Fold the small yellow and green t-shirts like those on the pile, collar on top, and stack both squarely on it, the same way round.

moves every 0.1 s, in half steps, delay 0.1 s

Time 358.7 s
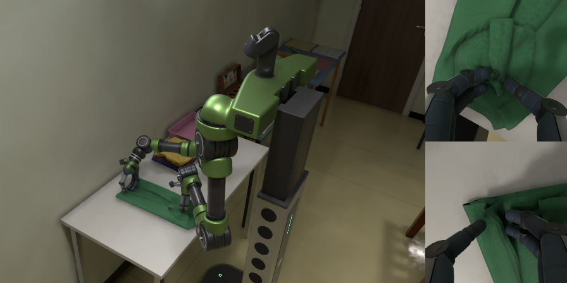C533 R418821623485596475557529577025t500478646i512521646m488520647e519754631 L490820596493599487509514599020t500520646i512482647m488482646e522770505

R495496496521500488500 L501498498509504495500
R496496494519500487500 L503498499507504494500
R498496495518500489500 L502500501506504496500
R498496495515500492500 L502500501506504496500
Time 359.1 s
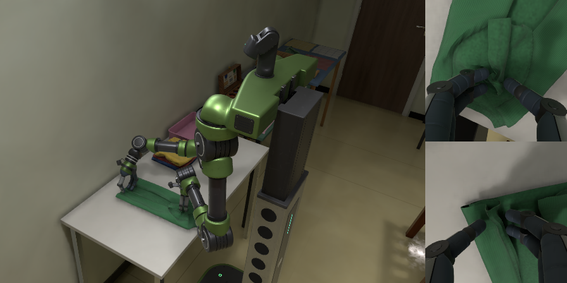C533 R417821623492599486559516580026t500478646i512521646m488521647e516753629 L490820596496600492512508599020t500519646i512482647m488482646e523769503

R498496495514500493500 L502500501505504498500
L502498501504504497500
R501498498506500496500 L502498501503502499500
hold
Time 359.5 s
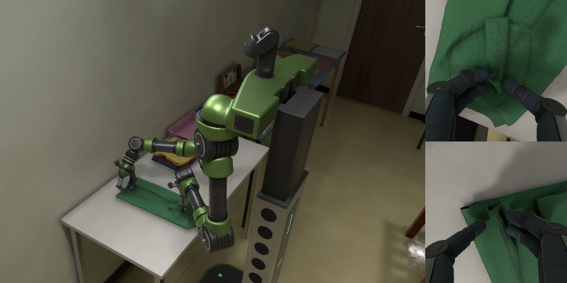C533 R417821622496600493559508580026t500478646i512521646m488521647e514751627 L490820596497600495514505599020t500519646i512482647m488482646e524769503

hold
hold
R504500502502500501500 L504500502
R505500504503500499500 L504500506501500498500
R508500511506500496500 L504500511503500499500
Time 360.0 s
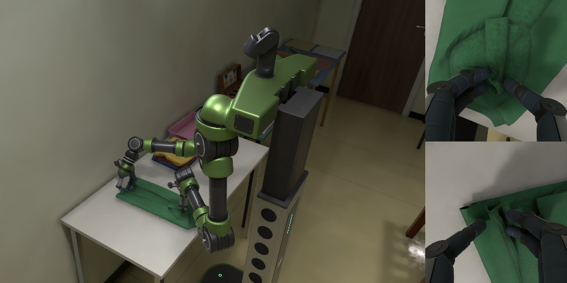C533 R417821622497600495559506580026t500478646i512521646m488521647e513751627 L490820596497600495514505599020t500519646i512482647m488482646e524769503

R510500516509500495500 L506500516504500497500
R513502519509500495500 L509502519505500498500
R514502522509500495500 L510502522506500496500
R516502523509500495500 L511502525
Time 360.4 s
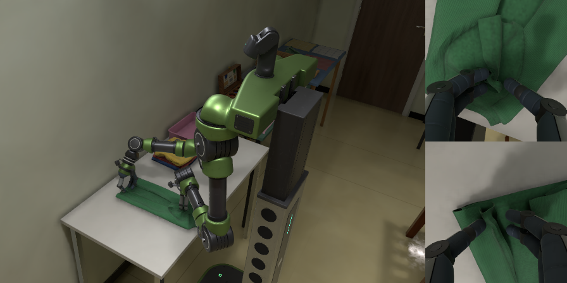C533 R418821625499600499559502581026t500478646i512521646m488521647e513751627 L491821599498600497514503599020t500519646i512482647m488482646e524769504

R516500523506500496500 L510500527506502496500
R515500525506500496500 L511500527
R515500525 L511500527505500498500
R515500525 L511500527505500498500
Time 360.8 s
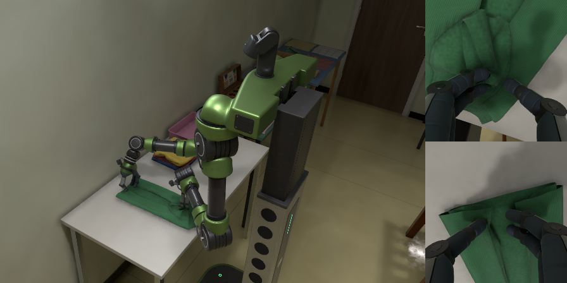C533 R420822629501600503559497581026t500478646i512521646m488521647e514752627 L492821603500600500515500599020t500519646i512482647m488482646e522770506

R517500525 L512500526506500496500
R515500525 L512500526506500496500
R515500525503500499500 L512500526
R514500522 L511500525505500498500
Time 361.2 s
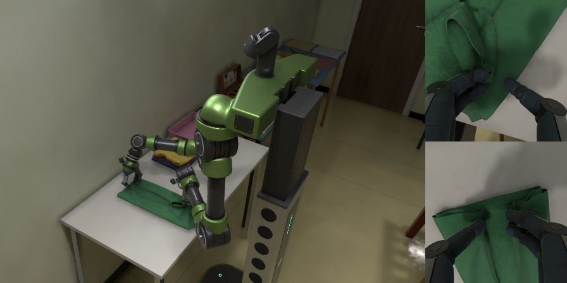C533 R423822633502600504559496581026t500478646i512521646m488521647e516753629 L494821608502600503515497599020t500519646i512482647m488482646e521770508

R513500519 L510500522
R508500515 L508500517504500497500
R507498510 L507498512
R504498506
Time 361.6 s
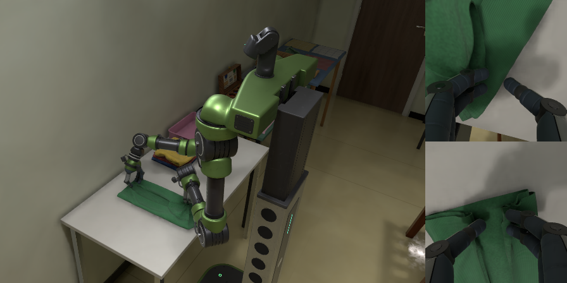C533 R424822637503600505559495581026t500478646i512521646m488521647e517754630 L495821612503600505515494599020t500519646i512482647m488482646e520770510

hold
L502500501
hold
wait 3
R500488496499502502500t500498500i500503500m500503500 L501488498t500504500i500496500m500497500
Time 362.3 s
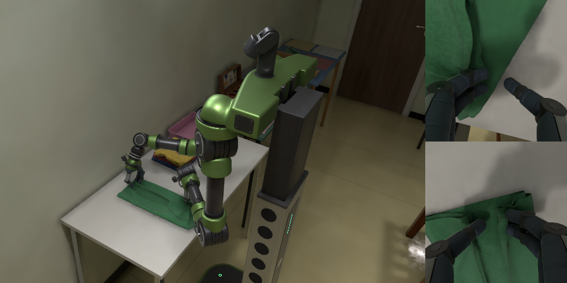C533 R425822638503600505559495581026t500478646i512521646m488521647e517754630 L496821613504600506515494599020t500519646i512482647m488482646e520771511

R499476493 L500476496499498502500t500505500i500494500m500495500
R500458487497506501500 L499458488498494504500t500505500i500495500
R505446485496508500500 L498450481496490503500
R530450488495512502500 L495454469495488502500
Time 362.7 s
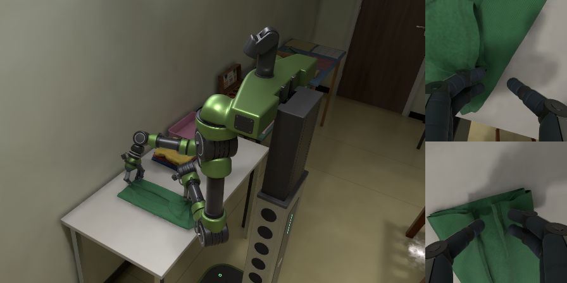C533 R424818636502600504561496579030t500476646i512524646m488523647e518754630 L495817612503600506513494599030t500524646i512477647m488477646e520770510

R560460490496514503500 L492468456495486502500
R582474494496516503500 L490482451495488502500
R593480495497514501500 L491490454496490503500
R595486496498512499500 L490494456496492503500
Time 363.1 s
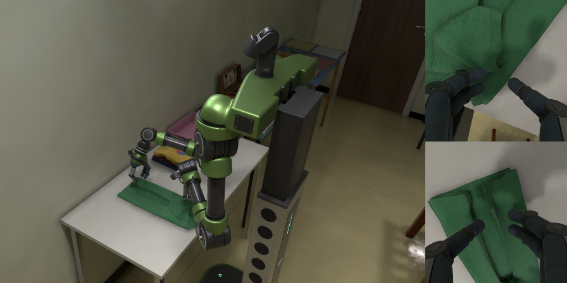C533 R434812635501600501567499574030t500476646i512524646m488524647e527760628 L494812605502600503505497600031t500525646i512477647m488477646e521770506

R596490494500510500500 L491494458496492503500
R594492493500508500500 L491496458496492503500
R595494491500508500500 L493496459497492501500
R594494487500508500500 L493498457497492501500
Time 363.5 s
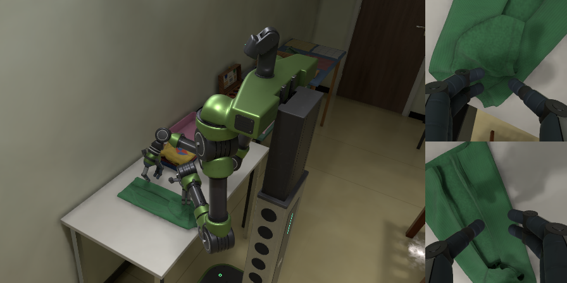C533 R449810634500600501571499570030t500476646i512524646m488524647e543767625 L492811598500600501501499600031t500525646i512476647m488477646e524769501

R596496483498510499500 L493498457
R594496478498510499500 L493498457499492502500
R591498474498510499500 L495498458499492502500
R589498466498510499500 L495498458499490502500
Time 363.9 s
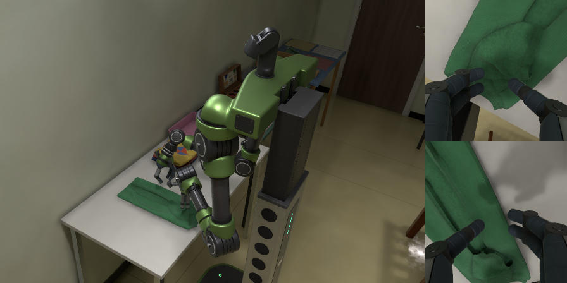C533 R465809631500600500575500566030t500476646i512524646m488524647e558770621 L490811590500600501496499600031t500525646i512476647m488477646e528767496

R587500461497510501500 L493500457500490500500
R585500456499512502500 L494500455500490500500
R584502453499512502500 L496502456500490500500
R583502450499512502500 L498502457500490500500
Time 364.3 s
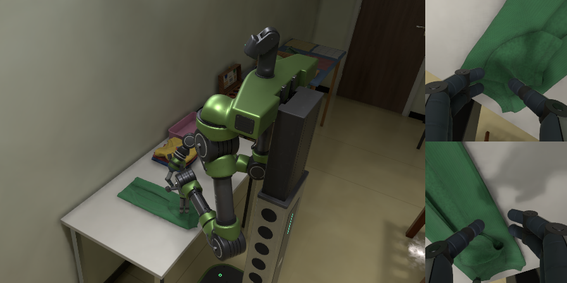C533 R479809624499600499579501561030t500476646i512524646m488524647e574771617 L489811583500600501491499600031t500525646i512476647m488477646e533764492

R583504450497510501500 L498504457501488503500
R581506449497510501500 L497504459501488503500
R581508449499512502500 L497504459502488501500
R579508449499512502500 L499506460504488502500
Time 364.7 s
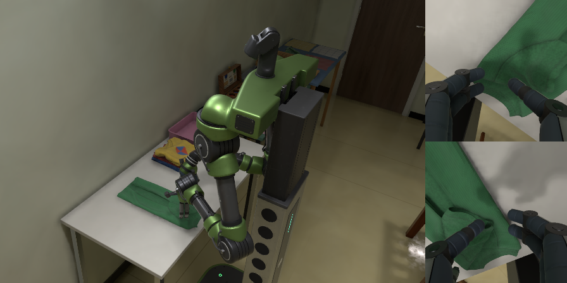C533 R493810616498600498583502556030t500476646i512524646m488524647e591769615 L489811576499600501484499599031t500525646i512476647m488477646e539761487

R579510449499512502500 L501506461504488502500
R573510452499510502500 L501506465504490502500
R564510457498508504500 L501506470503492499500
R549508466499506502500 L500504476503492499500
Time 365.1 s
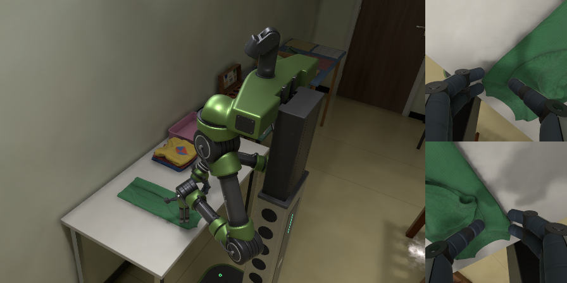C533 R506812607497600499586503550030t500476646i512524646m488524647e607764618 L489812570499600503478496597031t500525646i512476647m488477646e546757483

R536506475497504501500 L500504482
R521504483
hold
hold
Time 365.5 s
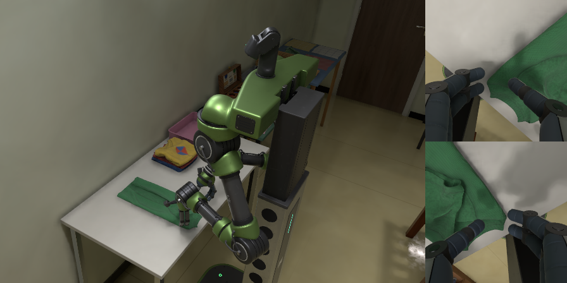C533 R512813603496600498587505548030t500476646i512524646m488524647e615761623 L489813567499600504475495597031t500525646i512476647m488477646e550755483

L501500498
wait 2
L500500500
hold
R497500501 L496502500
hold
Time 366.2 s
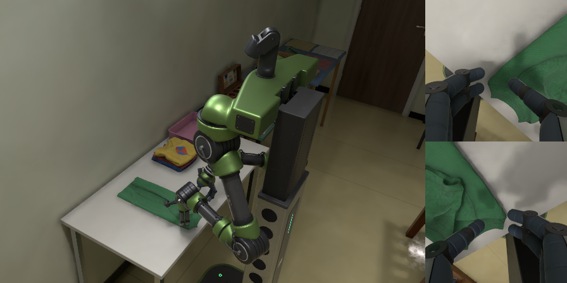C533 R512813603496600497587505548030t500476646i512524646m488524647e615760623 L489813567499600504475496597031t500525646i512476647m488477646e550755483

hold
hold
hold
R501502498500502500500 L505500503
R502504496 L509502504500498500500
